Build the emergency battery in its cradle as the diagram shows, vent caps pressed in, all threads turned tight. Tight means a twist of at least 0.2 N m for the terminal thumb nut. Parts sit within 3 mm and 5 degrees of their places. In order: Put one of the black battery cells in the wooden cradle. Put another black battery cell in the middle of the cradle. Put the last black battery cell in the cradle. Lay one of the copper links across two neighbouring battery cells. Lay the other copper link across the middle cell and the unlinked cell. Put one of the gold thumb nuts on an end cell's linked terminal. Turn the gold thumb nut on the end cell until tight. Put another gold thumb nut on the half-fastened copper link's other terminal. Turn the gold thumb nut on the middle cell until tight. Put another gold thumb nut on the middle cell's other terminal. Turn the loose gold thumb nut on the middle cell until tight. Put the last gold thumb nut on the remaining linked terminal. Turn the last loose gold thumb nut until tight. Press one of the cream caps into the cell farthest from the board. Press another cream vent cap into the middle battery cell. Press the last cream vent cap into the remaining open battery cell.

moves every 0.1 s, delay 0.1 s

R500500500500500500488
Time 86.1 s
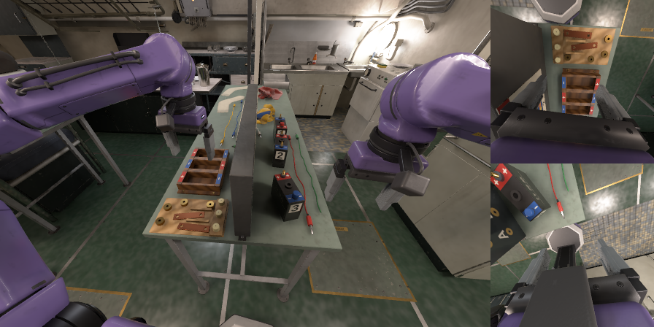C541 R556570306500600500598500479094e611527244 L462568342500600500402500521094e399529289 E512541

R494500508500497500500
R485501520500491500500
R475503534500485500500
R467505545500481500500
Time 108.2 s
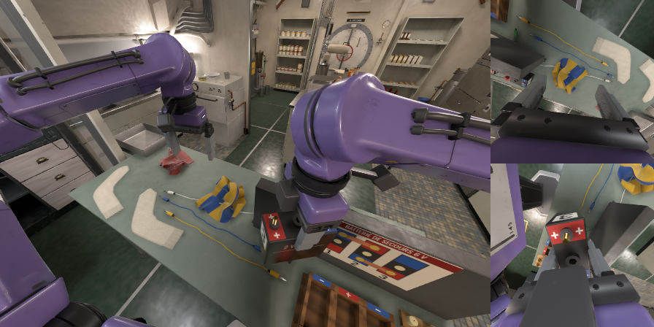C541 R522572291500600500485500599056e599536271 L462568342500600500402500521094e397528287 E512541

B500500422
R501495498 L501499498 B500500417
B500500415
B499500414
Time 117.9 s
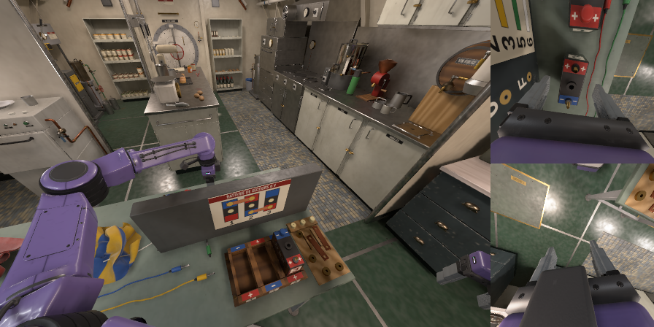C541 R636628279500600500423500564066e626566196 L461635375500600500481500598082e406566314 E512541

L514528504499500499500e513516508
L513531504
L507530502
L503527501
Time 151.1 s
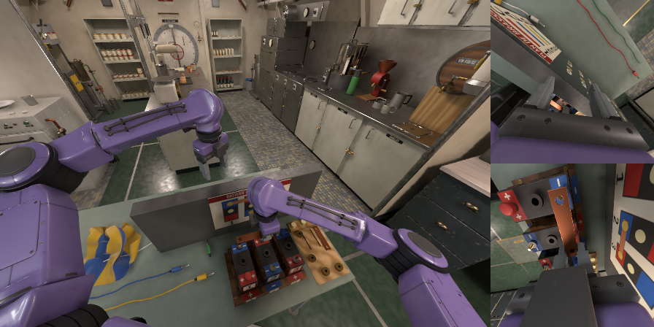C541 R515632317508600503473499596022e587595287 L473593352500600500565500576066e403551308 E512541

R500501500502500491500e490490507
R500502500502499489500
R499501500502499489500e488479510
R500502500
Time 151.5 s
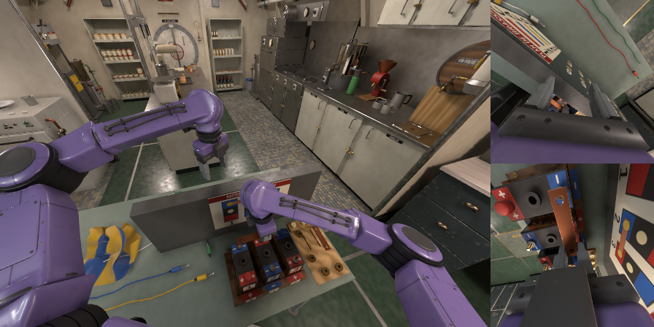C541 R515632318519598505472500596022e584591290 L473593352500600500565500576066e403551308 E512541

R500502500e497487504
hold
R501501500500500500500
hold
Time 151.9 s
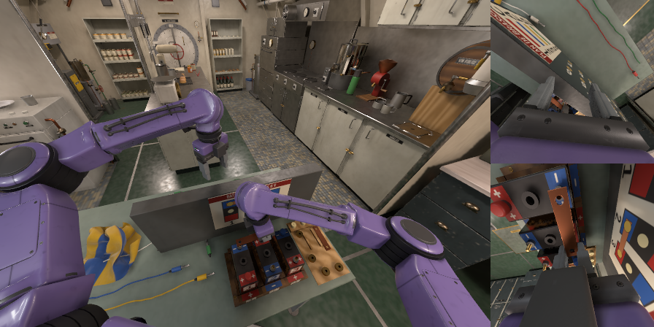C541 R515633318521598505472501596022e583587291 L473593352500600500565500576066e402551308 E512541

hold
hold
hold
hold
R499499499499499505500
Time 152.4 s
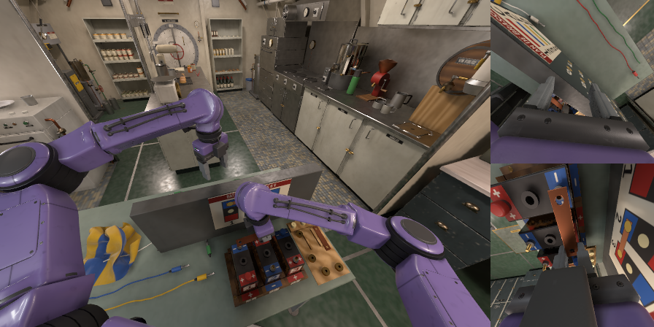C541 R515633318522597505472501596022e583587291 L473593352500600500565500576066e403551308 E512541

R497499499498499509500
R498500499498499508500
R499502499
hold
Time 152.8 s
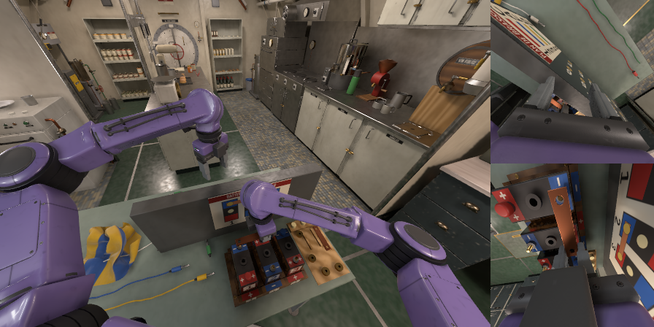C541 R514633317514599504471500596022e585591289 L473593352500600500565500576066e402551308 E512541

hold
R499500500
hold
hold
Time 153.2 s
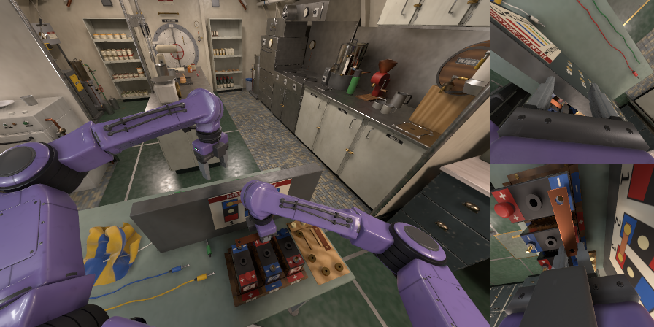C541 R514633317514599504471500596022e585591289 L473593352500600500565500576066e403551308 E512541

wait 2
R501503500500500499500
R502507500500501498500
R502510500
R501510500
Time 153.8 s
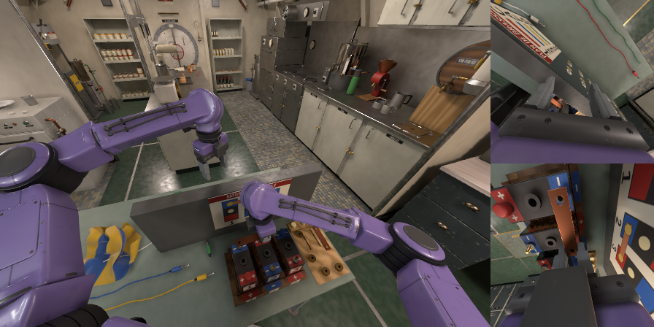C541 R514635318515599504472501596022e585592289 L473593352500600500565500576066e403551308 E512541

R500511500
R501512500e499512497
R501513500
R501512500
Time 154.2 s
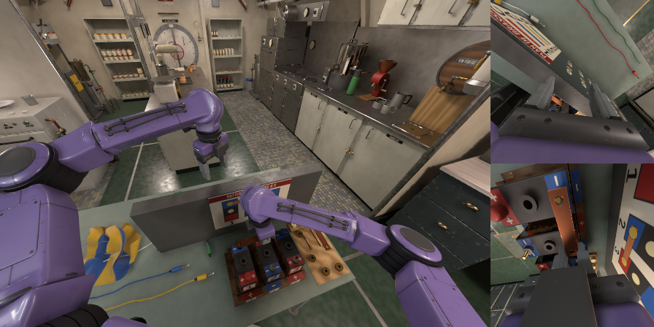C541 R514639317516599503472501596022e585595288 L473593352500600500565500576066e403551308 E512541

R501508500
hold
hold
hold
